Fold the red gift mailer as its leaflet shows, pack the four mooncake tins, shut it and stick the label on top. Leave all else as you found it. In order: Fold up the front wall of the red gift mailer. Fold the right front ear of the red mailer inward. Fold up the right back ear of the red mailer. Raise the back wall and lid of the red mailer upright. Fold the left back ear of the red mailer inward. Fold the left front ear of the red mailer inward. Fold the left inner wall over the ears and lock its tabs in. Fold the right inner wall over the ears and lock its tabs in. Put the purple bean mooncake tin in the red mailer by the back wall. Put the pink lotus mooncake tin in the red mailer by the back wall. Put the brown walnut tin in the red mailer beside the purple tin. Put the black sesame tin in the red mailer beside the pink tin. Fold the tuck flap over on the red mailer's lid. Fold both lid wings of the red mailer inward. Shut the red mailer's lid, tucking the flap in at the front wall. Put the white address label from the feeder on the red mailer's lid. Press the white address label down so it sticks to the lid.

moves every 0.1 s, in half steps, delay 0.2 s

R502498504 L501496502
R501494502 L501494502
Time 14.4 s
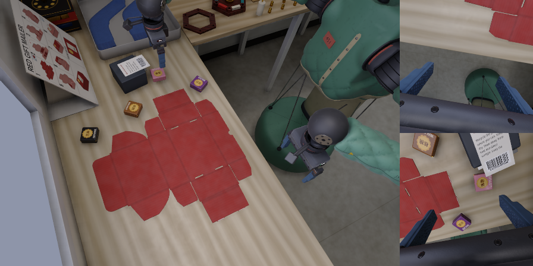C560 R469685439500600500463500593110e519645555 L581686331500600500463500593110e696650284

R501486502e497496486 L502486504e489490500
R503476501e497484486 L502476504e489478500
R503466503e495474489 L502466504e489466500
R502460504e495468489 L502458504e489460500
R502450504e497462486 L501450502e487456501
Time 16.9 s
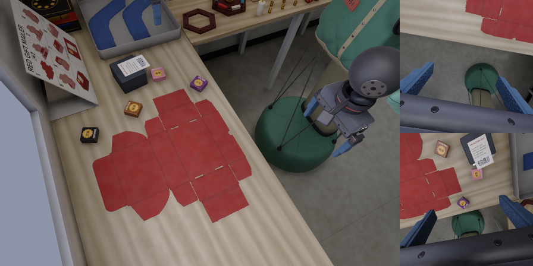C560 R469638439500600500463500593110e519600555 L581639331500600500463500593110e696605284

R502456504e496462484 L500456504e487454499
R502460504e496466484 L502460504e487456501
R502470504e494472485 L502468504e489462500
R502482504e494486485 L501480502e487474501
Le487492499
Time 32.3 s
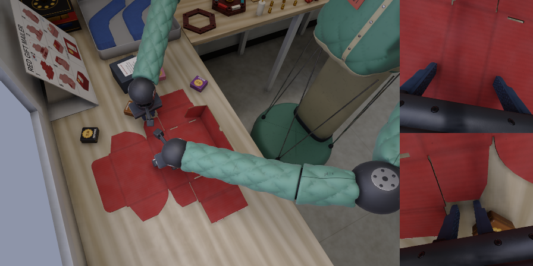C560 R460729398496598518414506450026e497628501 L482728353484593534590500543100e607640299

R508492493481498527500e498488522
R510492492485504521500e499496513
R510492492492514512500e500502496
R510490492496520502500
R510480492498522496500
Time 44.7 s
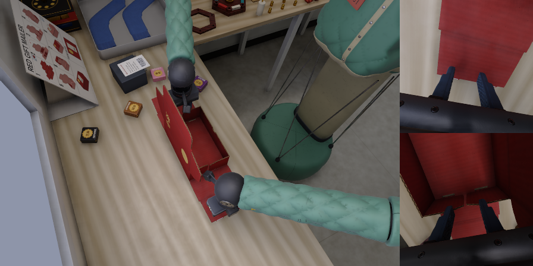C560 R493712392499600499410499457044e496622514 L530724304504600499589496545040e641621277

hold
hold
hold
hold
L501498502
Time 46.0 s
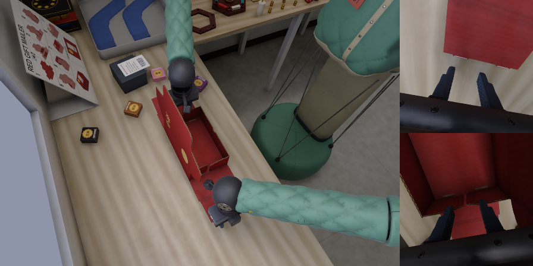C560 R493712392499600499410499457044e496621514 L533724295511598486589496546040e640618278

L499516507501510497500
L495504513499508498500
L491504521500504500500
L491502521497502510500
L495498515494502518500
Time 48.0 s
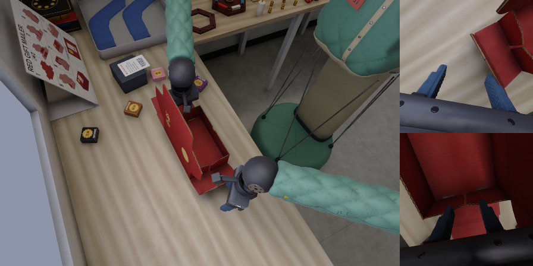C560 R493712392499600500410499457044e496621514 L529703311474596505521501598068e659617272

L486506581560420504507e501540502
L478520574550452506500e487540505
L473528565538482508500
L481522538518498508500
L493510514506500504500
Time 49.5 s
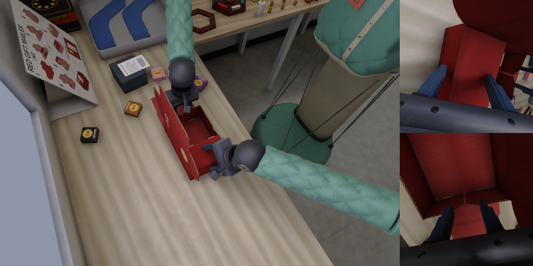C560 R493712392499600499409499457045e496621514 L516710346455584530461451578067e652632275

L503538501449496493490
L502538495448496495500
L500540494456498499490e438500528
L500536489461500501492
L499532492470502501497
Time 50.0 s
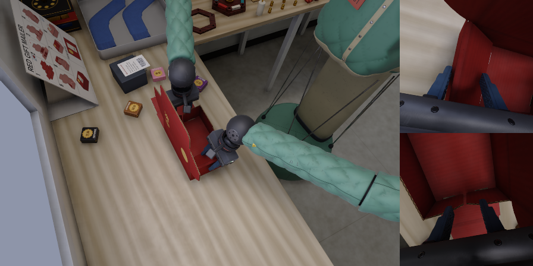C560 R493712392499600499410499457046e496621514 L517719344461591486455495589041e633626281

L501520493483500501500
L504506494494500500484
L506498493
L504496494498500501490
L506494489498500501490
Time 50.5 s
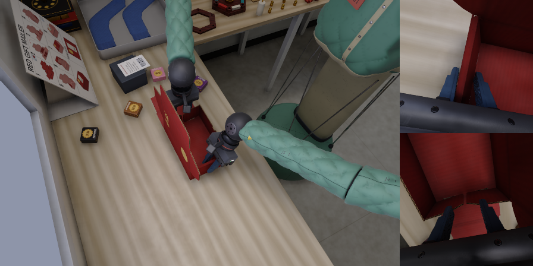C560 R493712392499600499410499457046e496621514 L517723342460588474456506590027e629627283

L506494493499500498491
L504494494
L501498497
L501512497
L501524497
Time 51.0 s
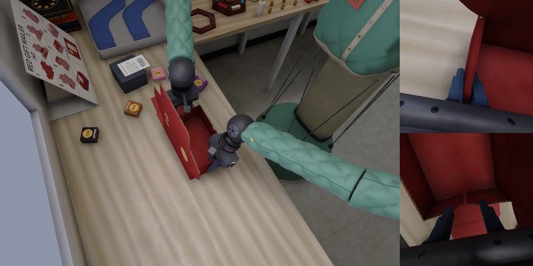C560 R493712392499600499410499457046e496621514 L518723340460588475456506590011e631627282

L501534497e484516509
R503522507503500497506 L503542497e479520513
R502498510503498497500 L503538497
R498474520502496499500 L503538497
R479476550500496500493 L503536497
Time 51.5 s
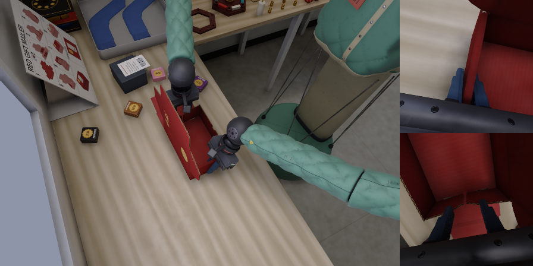C560 R493711392499600499410499457049e496621514 L518726340460589476456504590012e631628282

R459492579502498499488
R446520596506502500500e506506562
R440534591512502502500e506504545 L498532496493500503496
R436542587514504503500e504510526 L500532496493500505508
R438544581517504504500e504514520
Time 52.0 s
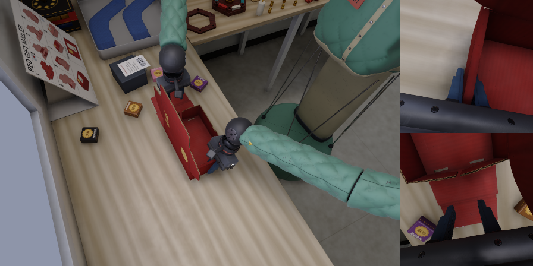C560 R484712409499600503410501456040e497620527 L518726341462590477456504590011e631628282

R437546584517504504500e503512518
R444546579517502504500e501516513 Le487526510
R462522550512502504500 L498532494492498506500
R487504516
hold
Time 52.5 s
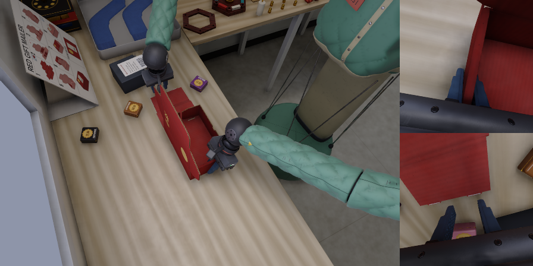C560 R468723431497599517409504459040e499622535 L518727341463590478456504590012e631629282

hold
hold
hold
R502498499
R504498498
hold
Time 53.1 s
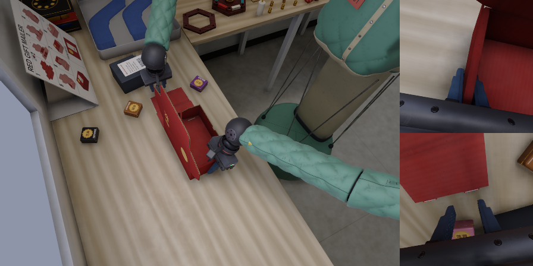C560 R467724431496598518409504459040e499622535 L518727341463590477456504590011e631628282

hold
L498530496
hold
hold
hold
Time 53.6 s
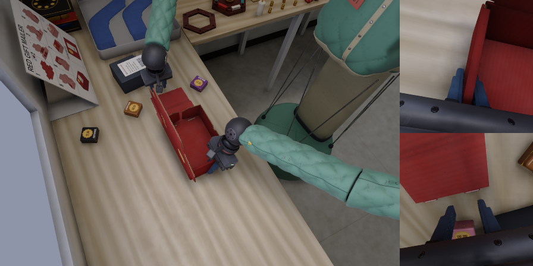C560 R468724431496598518409504459040e499622535 L518727341463590477456505590012e630628282

hold
R500502500
R501518502498496501500
R501532502497492499500
R501528502499490498500
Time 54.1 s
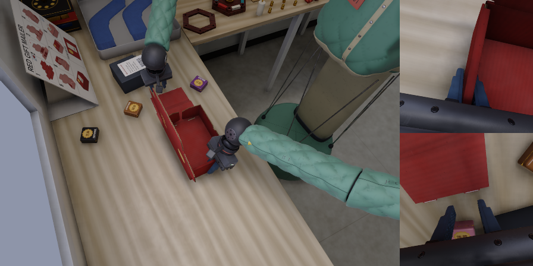C560 R467724431496598518409504459040e499622535 L518727341463590477456505590012e630628282

R502514495501490497500
R506504489
R511504480500498500500
R510500483495498509500
R507496491490498517500e501496508
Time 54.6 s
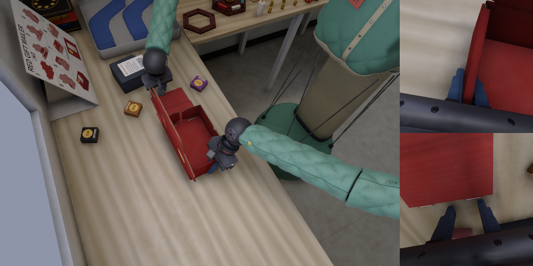C560 R468729431496598517412505453040e499625534 L518727341463590477456505590012e630628282

R506492493484498528500e504490526
R506488493479498534500
R510490492485506526500
R511490489491516510500
R513474484494510500500
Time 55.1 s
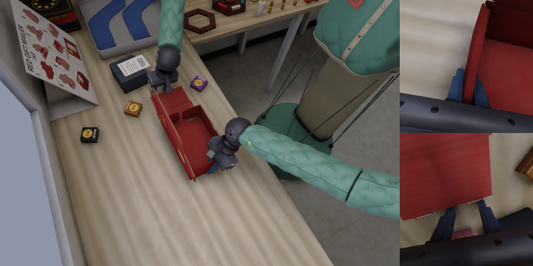C560 R468728430473596507413478456040e500623540 L518727341463590477456505590012e631628282

R516456481491504495500
R518440480484516492500
R518432482474536489506e506490526
R518430482464556487500e509496533
R521428476456570483516e512508540
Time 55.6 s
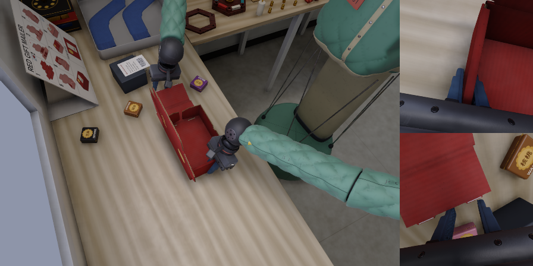C560 R470718427476597502408477469039e500622543 L518727341463590477456505590012e631628282

R526436470452584477500e513516536
R532446461452592472513e511522532
R539462452454594467500e508530519
R548480444454594461512e506544510
R552490438456592455500e505548502
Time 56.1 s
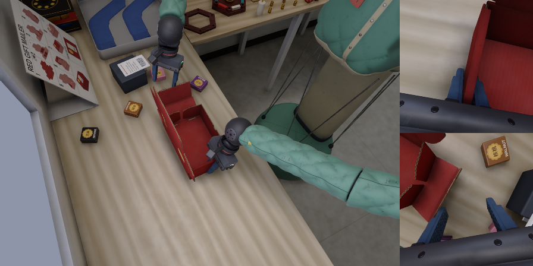C560 R477703419486596476410498544068e504622554 L518727341463590477457505590012e631628282

R552506438460580454507e504548498
R544520434463550463500
R531528440470518480500
R517522463484502492500
R507510484
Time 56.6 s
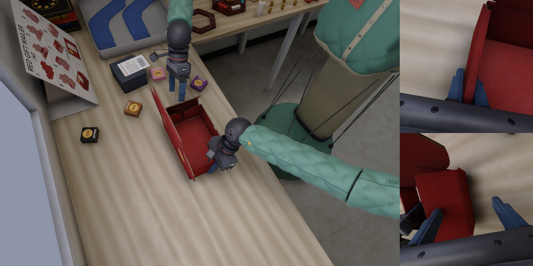C560 R489703403496586448461546580087e505633556 L518727341463590477456505590012e630628282

R501502497498500501500
hold
hold
R516508472494500496497
R532516446489502494500
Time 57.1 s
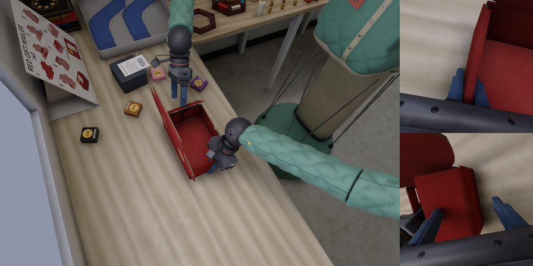C560 R490705400498582443463552577087e506638555 L518727341463590477456505590012e630628282

R531526440501502502487e483522433
R523528450520500511482e476500415
R513526469531500518500e475486413
R506530489536502524491e479484422
R500532504539504532500e482482423
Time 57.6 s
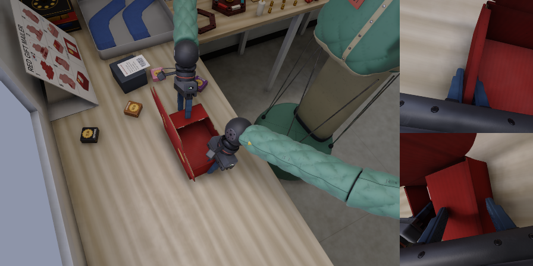C560 R496710389496584447463548579067e503641544 L518727341463590477456505590012e631628282

R500536504539504536491e484486418
R494532507535504538500e488490423
R492532507530502535491e492498428
R489530511524502531500e495502446
R490532508517500525500e498510458
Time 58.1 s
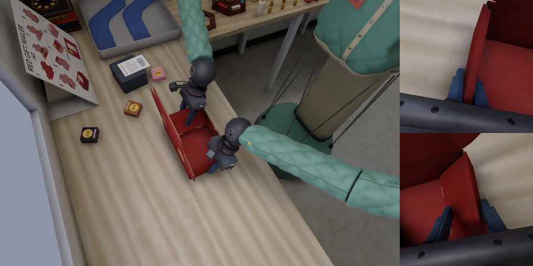C560 R495718390468592476457509590043e499636525 L518727341463590477456505590012e630628283

R495520509511500515500e499508472
R499506507504500505485e500504489
R496496510
R496494512502500499490
R493494516503500501490
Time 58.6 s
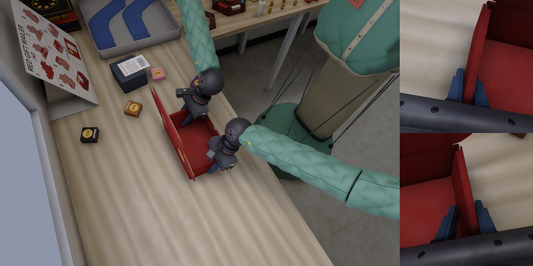C560 R493723391455588484457494590030e498636518 L518727341463590477456505590012e630628282

R493494516505500502490
R495496513505502502490
R497498508
R500512504503500501497
R500526504
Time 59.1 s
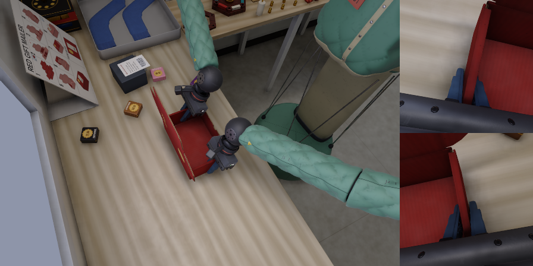C560 R492723393455588484457494590013e498636521 L518727341463590477456505590012e630628282

R498536505
R498538505e501516482
R497534503
R497534503504500500497
R497534503503500503500
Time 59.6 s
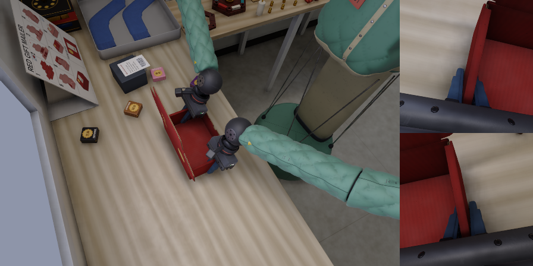C560 R492726394455588484457495590013e498638520 L518727341463590477456505590012e630628283

hold
hold
hold
R496512502498500505528 L497510499495500509528
R501486502495502504538 L500486504499502509538
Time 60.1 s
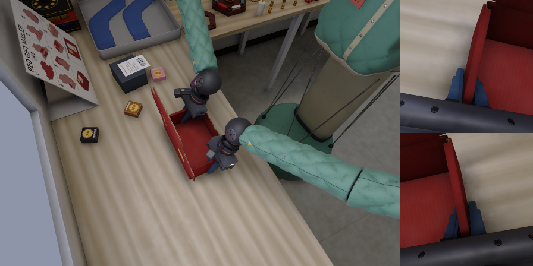C560 R493727394457589485457495590012e498638520 L518727341463590477456505590012e630628283

R519442510494500500500e498476522 L517448510500502506500
R542396524495498498540e498452531 L537410517502500504500
R555380540498496494540e500446541 L551386524504500500500
R554396553501490493538e503452550 L557394518506500498510
R539442579503476492500e513466583 L561426486506500500500
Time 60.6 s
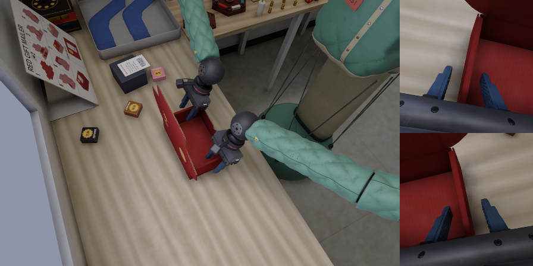C560 R499710398461590482456499590072e498629528 L523712344462590481457501590050e638621279

R525486602505462491500e525484613 L566458451510500503500
R520516617507456491500e534494626 L573474429510500504500
R523524618506454493500e542492628 L569476431509500507500
R523524620506454493500 L546486455506500504500
R524522616506458493500
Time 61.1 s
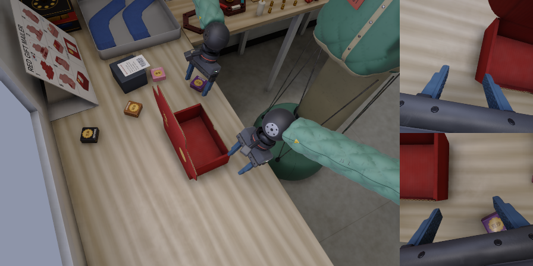C560 R506705421473593477433499574090e503623552 L539699334460591487457493590060e658616272

R512516573504474494500 L501500502
R505508528501490497500
hold
hold
hold
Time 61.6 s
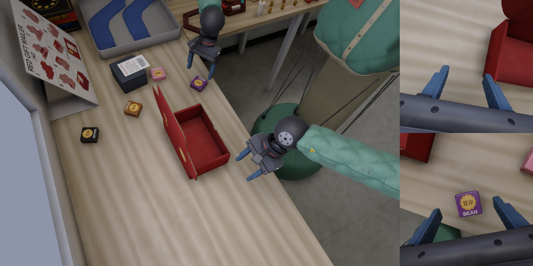C560 R510709440483595473417500555090e513622575 L543698330459590489457491590060e669615270

R503498501
L505496502
hold
R503498501
R503498501 L502498499
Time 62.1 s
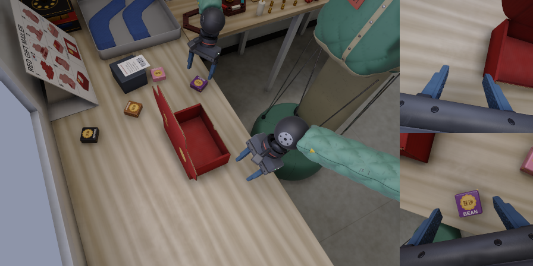C560 R510709440483595474417500556090e513622576 L544698330459590489457491590060e669615270

hold
hold
R504542505502496499494
R507582506502494499488e490534476
R506586504e489534474
R502562504500498500494
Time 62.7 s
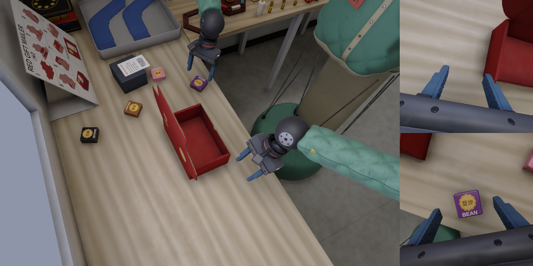C560 R510715440483595474416500554081e513624575 L544698330459590489457491590060e669615270

R503538501
R504516500
R503504501
hold
hold
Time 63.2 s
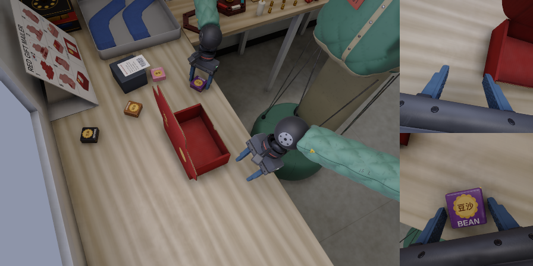C560 R511727440484595474415500553072e512630572 L544698330459590489457491590060e669615270

R502498499501500502478
hold
hold
hold
hold
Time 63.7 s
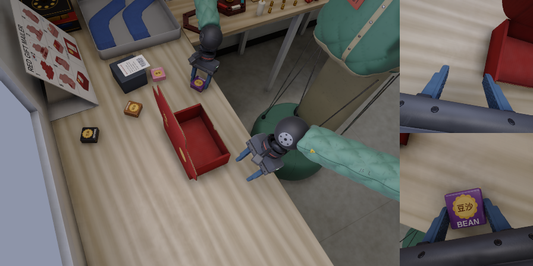C560 R511728440483595474415499553058e512630572 L544698330459590489457491590060e669615270

hold
R498454486499506498500
R494412464497510499500e483470470
R489400437498516501500e470466443
R487414417500520500500e460474413
R486428398500522500500e454480393
R486442391500522500500e457486384
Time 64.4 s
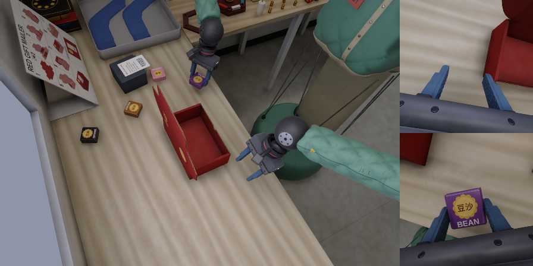C560 R509714433482595474419501559058e509625568 L544698330459590489457491590060e669615270

R488448386501522502500e460492371
R492458386501522502500e466490369
R495472383498524501500e473502366
R495486381498522501500e481508363
R495496381498522501500e488512360
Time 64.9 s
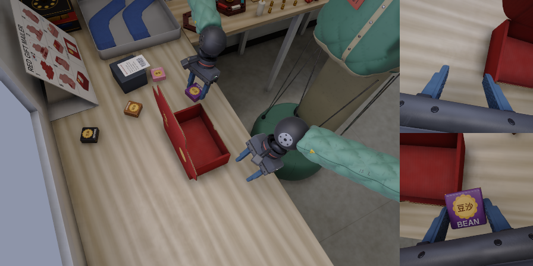C560 R505699404477595480433500574058e499620537 L543698330459590489457491590060e669615270

R495504383500522500500e495520362 L502498504
R495512381498522501500e502522363
R495524388498520501500
R496546406499516503500
R497572434499510503500
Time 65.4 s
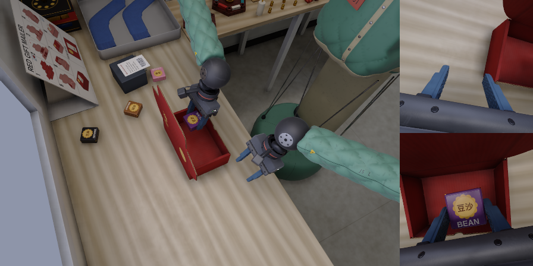C560 R504700372474595485450500586058e497622503 L544698330459590489457491590060e669615270

R496596463498506501500e516562439
R494604481e516564459
R498582494e513554473
R500550500500498500517e510536481
hold
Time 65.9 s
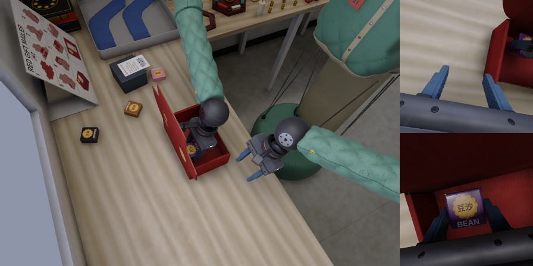C560 R503720355472595487458500591058e500634483 L544698330459590489457491590060e669615270

R502492506
R506442515
R510398524498500501515e489454522
R508386540e487442536
R501402560500502500500
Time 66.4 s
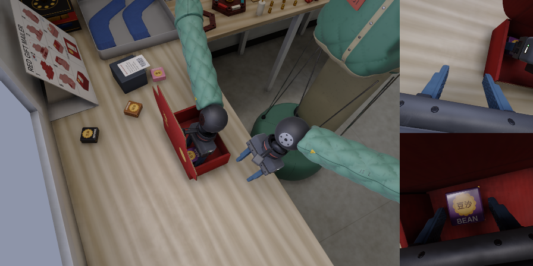C560 R503722355472595487457500590075e500635483 L544698330459590489457491590060e669615270

R486434592
R473464615502504499500e490486603
R464484629e495488614
R461492626500504500500e501496614
R455504622500506500500e506502610
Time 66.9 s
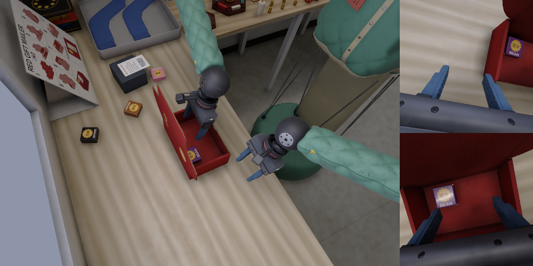C560 R500701377472595487459500591090e496622510 L544698330459590489457491590060e669615270

R449512623e512504608
R445514620502504499500e516504608
R445512618500504500500e522508606
R447514619500504500500e526510600
R445514624500504500500e531508602
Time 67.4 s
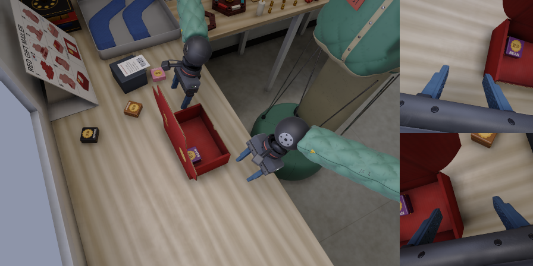C560 R488703406471595488462500593090e499622536 L544698330459590489457491590060e669615270

R443512620500504500500e533502590
R445512620500504500500e535504585
R445514618500504500500e537500584
R449514612500504500500 Le489508500
R467502567500504500500e520500539
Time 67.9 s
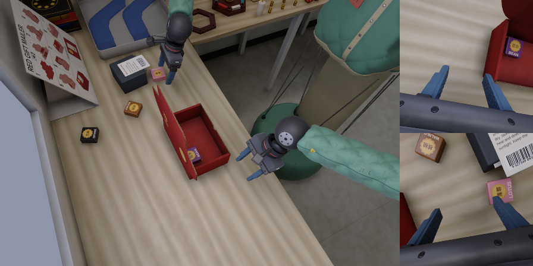C560 R473707437471595489465501594090e508622565 L544698330459590489457491590060e669615270

R491500525e503510503
hold
hold
hold
hold
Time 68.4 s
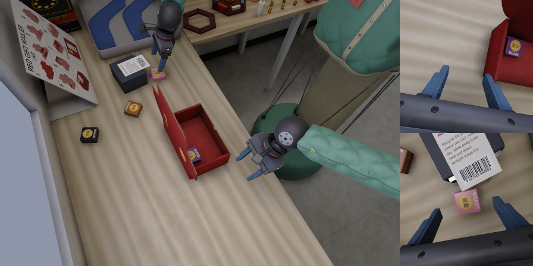C560 R465709453471595489468501595090e514622577 L543698330459590489457491590060e669615270

R504494498
R504494498
hold
hold
hold
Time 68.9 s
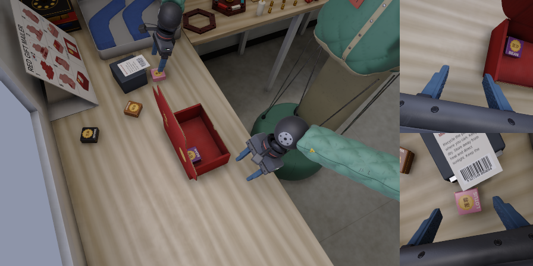C560 R466709453471595489468501595090e514622577 L544698330459590489457491590060e669615270

R500542500502502499495
R499582498503502501488
R499588498e485534469
R500562500500500500495
R503534501
R503516501
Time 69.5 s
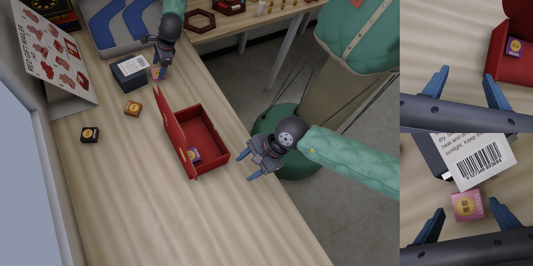C560 R465722452471595491469499595078e512627573 L543698330459590489457491590060e669615270

R503502501
hold
R502496499500500500478
hold
hold
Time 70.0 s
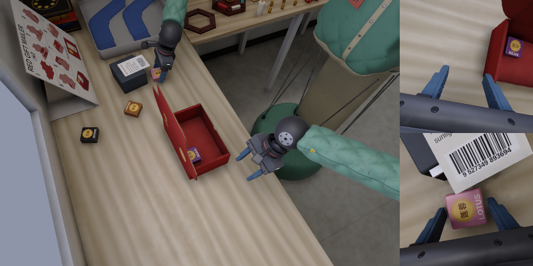C560 R465727452471595491468500595073e512629572 L544698330459590489457491590060e669615270

hold
R503496501501500502493
hold
hold
hold
hold
